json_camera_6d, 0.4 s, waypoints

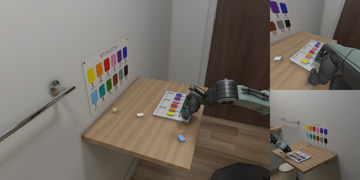R 221 101 888, -46 71 54, 25 -48 84, 26, tips 22 24 130, 22 86 130, 8 53 85, -13 50 76. Base. Camera 1375, -3 -87 -48
{"arm": {"position": [0.221, 0.101, 0.888], "rotation": [-0.854, -0.518, -0.041, 0.248, -0.476, 0.844], "gripper": 0.026, "thumb": [0.022, 0.024, 0.130], "index": [0.022, 0.086, 0.130], "middle": [0.008, 0.053, 0.085], "ring": [-0.013, 0.050, 0.076]}, "base": [0.000, 0.000, 0.000]}

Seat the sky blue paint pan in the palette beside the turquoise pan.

{"arm": {"position": [0.191, 0.168, 0.800], "rotation": [-0.895, -0.284, -0.344, -0.180, -0.475, 0.861], "gripper": 0.029, "thumb": [0.022, 0.023, 0.129], "index": [0.022, 0.089, 0.130], "middle": [0.008, 0.052, 0.089], "ring": [-0.013, 0.048, 0.080]}, "base": [0.000, 0.000, 0.000]}
